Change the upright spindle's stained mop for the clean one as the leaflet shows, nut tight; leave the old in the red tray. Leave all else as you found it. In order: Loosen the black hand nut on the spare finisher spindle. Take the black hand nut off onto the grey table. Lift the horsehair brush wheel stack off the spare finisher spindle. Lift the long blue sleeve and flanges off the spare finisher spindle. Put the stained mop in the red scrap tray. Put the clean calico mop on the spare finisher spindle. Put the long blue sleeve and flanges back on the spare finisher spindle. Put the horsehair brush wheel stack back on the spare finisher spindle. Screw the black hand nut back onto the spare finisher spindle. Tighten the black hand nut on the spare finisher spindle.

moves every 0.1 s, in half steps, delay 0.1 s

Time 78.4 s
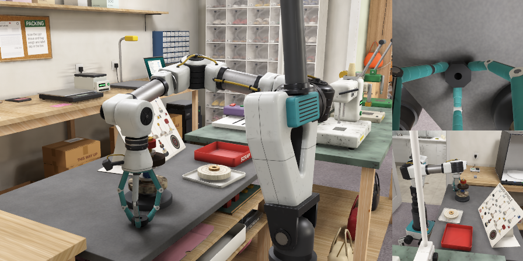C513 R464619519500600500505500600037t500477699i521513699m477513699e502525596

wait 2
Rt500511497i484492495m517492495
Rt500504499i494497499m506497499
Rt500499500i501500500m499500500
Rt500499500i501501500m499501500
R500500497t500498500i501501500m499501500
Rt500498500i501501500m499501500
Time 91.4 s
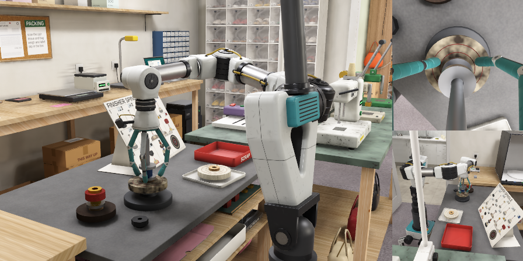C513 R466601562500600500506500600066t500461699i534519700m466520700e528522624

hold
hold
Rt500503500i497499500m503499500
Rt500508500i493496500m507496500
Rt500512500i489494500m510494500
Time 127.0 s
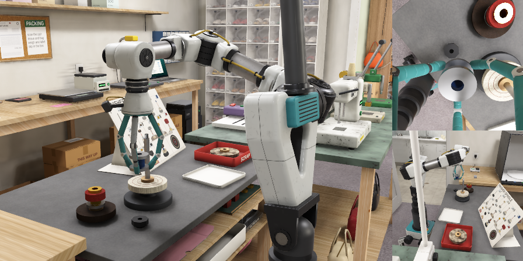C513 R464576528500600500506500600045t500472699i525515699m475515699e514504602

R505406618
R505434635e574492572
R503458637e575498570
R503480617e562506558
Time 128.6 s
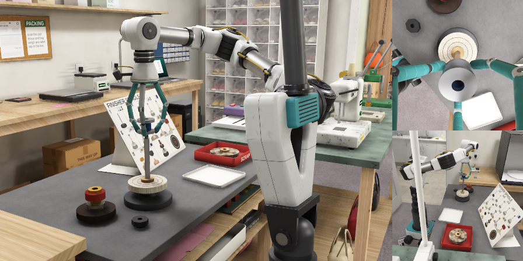C513 R465568561500600500506500600045t500472698i526515699m475515699e531506620

R501592498
R500604497e493552517
R500608497500502500500e492552514
R500600497e493548512
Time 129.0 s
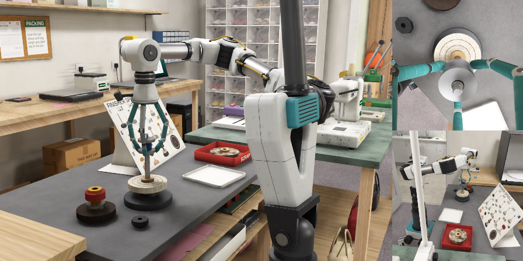C513 R465586561500600500506500600045t500472698i525514699m475515699e529514623

R501586498e496544512
R502572497e496540509
R500554497e495526504
R500532497e498518503
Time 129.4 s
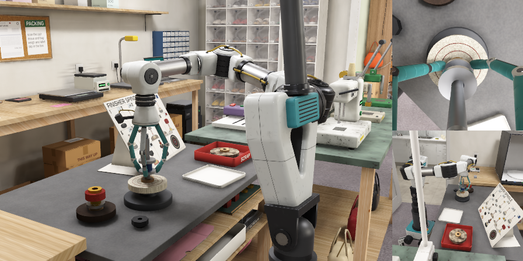C513 R465600561500600500507500600045t500472698i525514699m475515699e528520624

R501514496t500517496i476487492m524486492
hold
hold
R501498498
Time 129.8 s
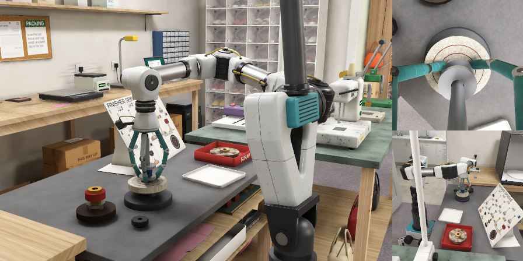C513 R465602561500600500507500600045t500472698i525515699m475515699e528521624

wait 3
Rt500510498i485492496m515491496
Rt500502500i497499500m503499500
Rt500499500i501500500m499500500
Rt500499500i501501500m499501500
R500500497t500498500i501501500m498501500
Rt500498500i502501500m498501500
Rt500492500i506504500m494504500
Rm494504500
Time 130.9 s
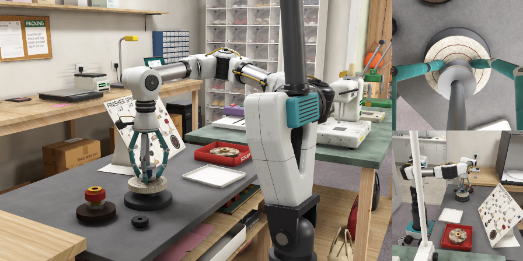C513 R465602562500600500507500600052t500468699i528516699m472516700e528521624

hold
Ri502501500m498501500
Rt500499501
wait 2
R500472497t500496500i504502500m496502500
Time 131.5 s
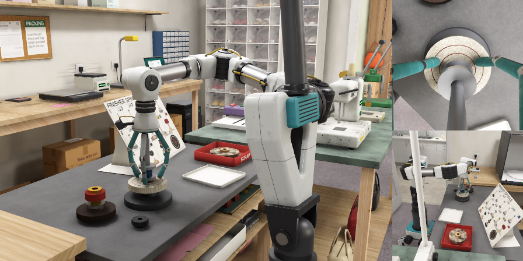C513 R465602561500600500506500600065t500460700i534520699m466520699e528521624

R500444497t500490500i509505500m491505500
R500404497t500485500i513508500m487507500
R502378497t500484500i515509500m485508500
R502360497t500483500i515509500m485509500
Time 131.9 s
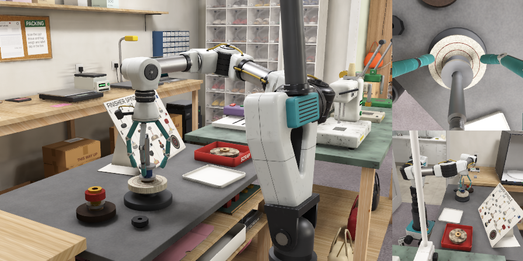C513 R465589562500600500506500600096t500445700i547527700m453527700e529515623

R502356497t500487500i512507500m488507500e515434483
R499368494e511434478
R493388490e503444475
R472422474e479464465
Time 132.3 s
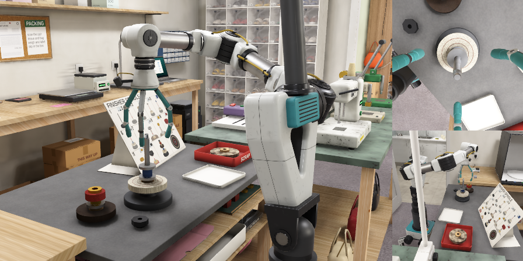C513 R465566561500600500506500600123t500432700i559534700m442534700e531504620

R448454456
R418484432
R400506414
R392528408
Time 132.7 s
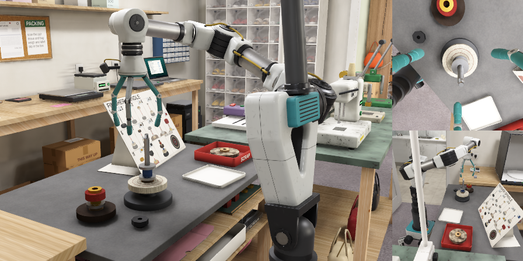C513 R453561552501600500506500600123t500432700i559534700m442534700e520502608

R393550409
R407578421
R423602436
R444622454
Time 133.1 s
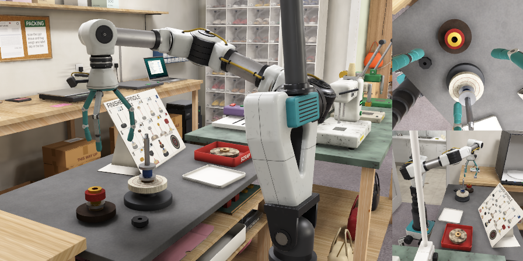C513 R436573538501600500507500600123t500432700i559534700m442534700e505508593

R464624471e467564481
R483608483e479550492
R493582490
R499548494
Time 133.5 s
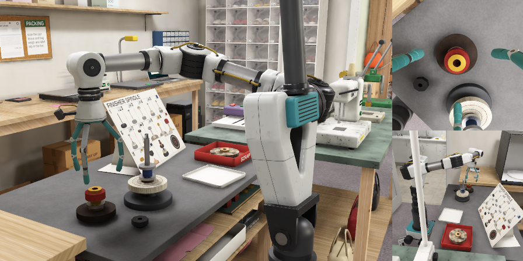C513 R431592534501600500506500600123t500432700i559534700m442534700e501517590

R501524498
R501506498
hold
hold
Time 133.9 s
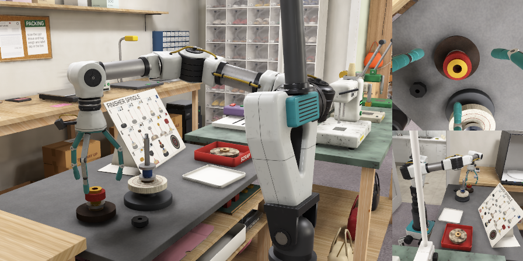C513 R431595534500600500506500600123t500432700i559534700m442534700e501519590

hold
R501524498
R501554498
R501590498
R500606497
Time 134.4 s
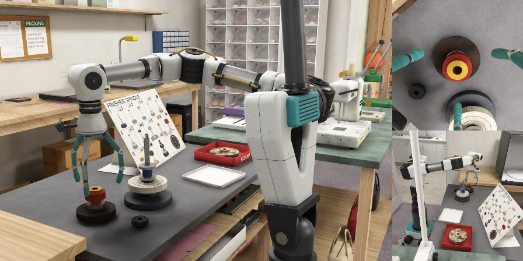C513 R431601534500600500507500600123t500432700i559534700m442534700e500523591

R501598498
R502578497
R502546497
hold
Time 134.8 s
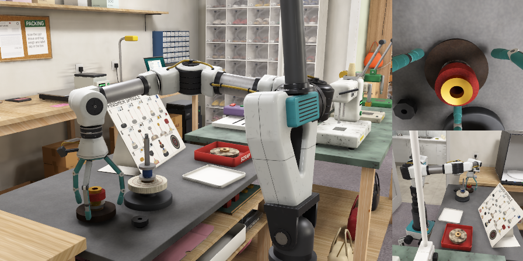C513 R431617534500600500506500600123t500432700i559534700m442534700e499531591

hold
hold
hold
Rt500505500i495497500m504497500
Rt500510500i491494500m509495500
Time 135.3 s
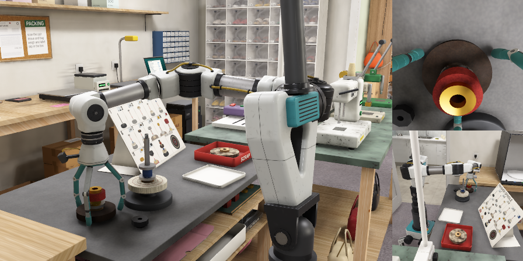C513 R432618534500600500506500600123t500432700i559534700m442534700e499531591

Rt500511500i490494500m510494500
Rt500500499i499499500m501500500
Rt500506500i492495500m508495500
Rt500516499i481489499m520489499
Rt500524498i470483496m530483496
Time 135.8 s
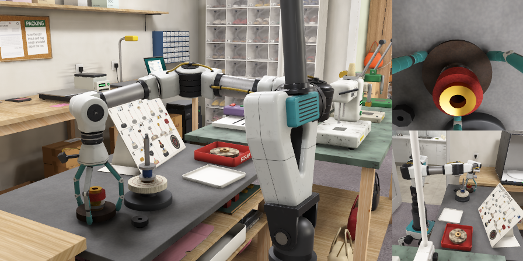C513 R432618534500600500507500600105t500440699i550529700m449529700e499531591

hold
hold
Rm529483497
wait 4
R500498500
hold
hold
R500472500500498500500
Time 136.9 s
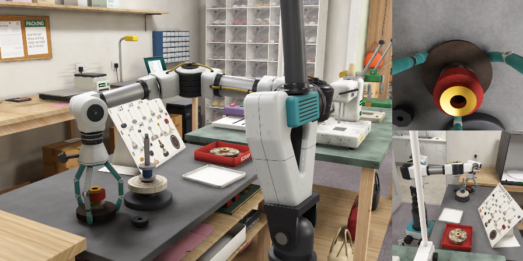C513 R431618534500600500506500600102t500442699i549529699m450529700e499531591

R500444500
R503402500
R508372499
R514352505
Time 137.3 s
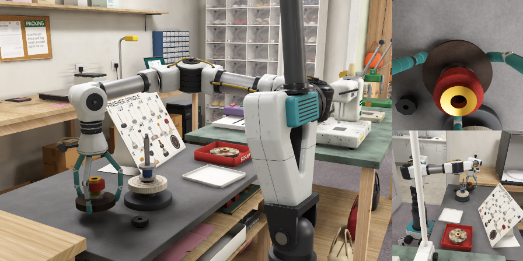C513 R432605535500600500506500600102t500442699i549529699m450529700e500524592

R520346510
R529348519
R538352526
R553360539e549428534
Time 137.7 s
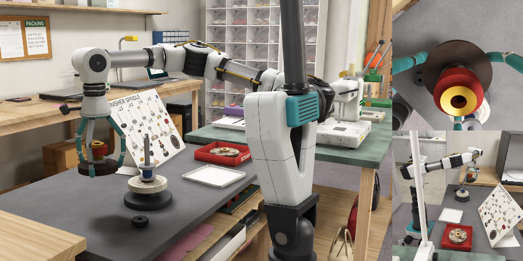C513 R436580538500600500506500600102t500442699i549529699m450529700e505512594

R568372550e560434547
R586396566e573448566
R600420576e582466581
R607446584e590478587
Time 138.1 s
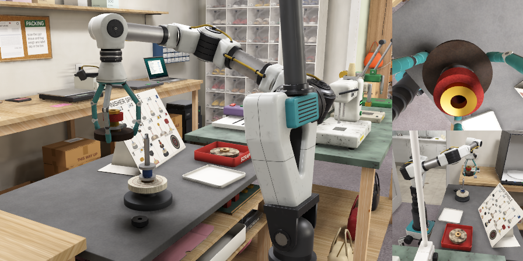C513 R449561548499600500506500600102t500442699i549529699m450529700e517502605

R602466580
R581490562
R555512540501500498500
R529516519
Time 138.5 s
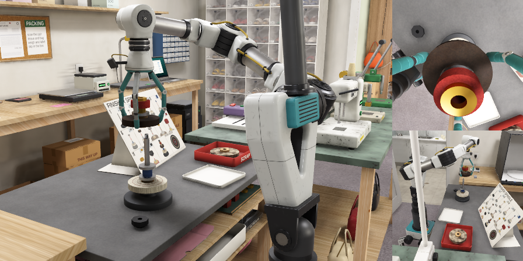C513 R464558561499600500506500600102t500442699i549529699m450529700e531501618

hold
hold
hold
hold
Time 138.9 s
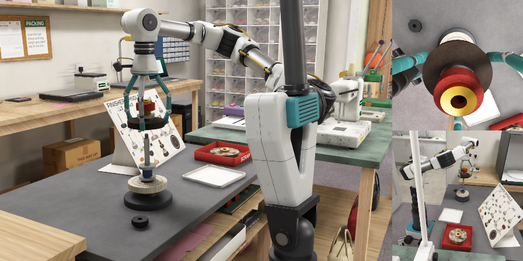C513 R465560562500600500506500600102t500442699i549529699m450529700e532502619

hold
R501498496
R502502494
R502512494
R501524496
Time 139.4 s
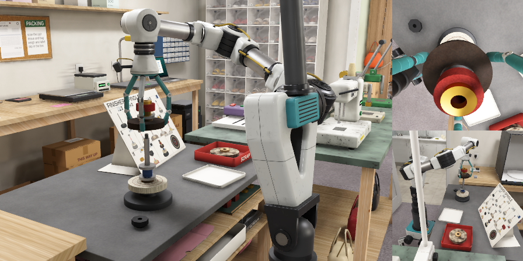C513 R465561561500600500506500600102t500442699i549529699m450529700e532502619

R500542497
R501560498
R501578498
R502588497e495542516
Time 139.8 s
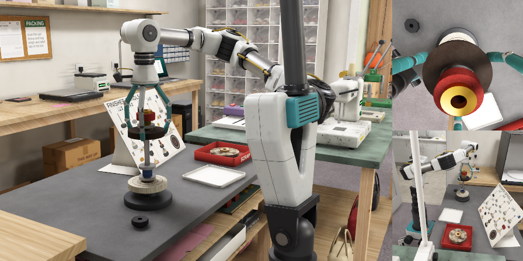C513 R465571562500600500506500600102t500442699i549529699m450529700e531507621

R501586496e495540514
R501576496e494536511
R501558496e496532509
R500542497e498526509
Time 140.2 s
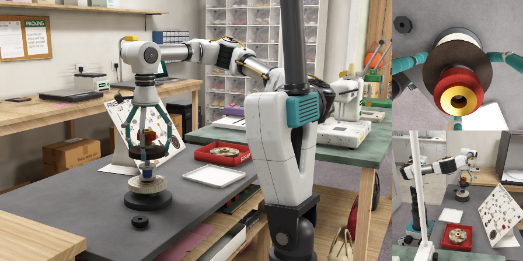C513 R465585561500600500506500600102t500442699i549529699m450529700e530513622

R501522498e501514506
hold
R501500496
R501498496
